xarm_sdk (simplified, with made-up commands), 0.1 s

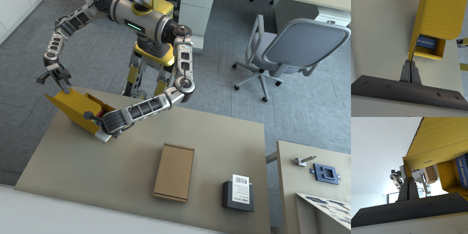R 520 -80 228, 44 90 -1, -1 0 -100, 2. L 576 165 189, 2 -42 -91, -100 0 -3, 2. Base. Camera 727 512 916, -45 -16 -88, -49 87 9
right.set_servo_cartesian([520.2, -79.6, 228.3, -90.5, 0.6, -25.8])
right.set_gripper_position(17)
left.set_servo_cartesian([576.0, 165.5, 189.1, -178.4, -25.1, -90.9])
left.set_gripper_position(14)
base.move(0.0, 0.0, 0.0)

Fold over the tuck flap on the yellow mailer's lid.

right.set_servo_cartesian([521.4, -77.5, 220.5, -86.5, -8.0, -26.0])
right.set_gripper_position(0)
left.set_servo_cartesian([575.6, 165.6, 189.0, -178.9, -25.2, -90.7])
left.set_gripper_position(0)
base.move(0.1, 0.0, 0.0)
